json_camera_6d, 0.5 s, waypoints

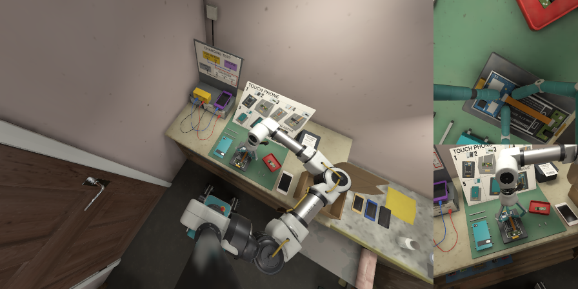R 202 54 981, 0 36 93, -50 81 -31, 22, tips 0 -17 167, 15 9 167, -15 8 167. Camera 1755, 0 -36 -93
{"arm": {"position": [0.202, 0.054, 0.981], "rotation": [0.866, 0.464, -0.184, -0.499, 0.809, -0.311], "gripper": 0.022, "thumb": [0.000, -0.017, 0.167], "index": [0.015, 0.009, 0.167], "middle": [-0.015, 0.008, 0.167]}}

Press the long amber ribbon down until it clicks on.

{"arm": {"position": [0.202, 0.051, 0.974], "rotation": [0.866, 0.464, -0.183, -0.499, 0.809, -0.310], "gripper": 0.022, "thumb": [0.000, -0.017, 0.168], "index": [0.015, 0.009, 0.167], "middle": [-0.015, 0.008, 0.167]}}
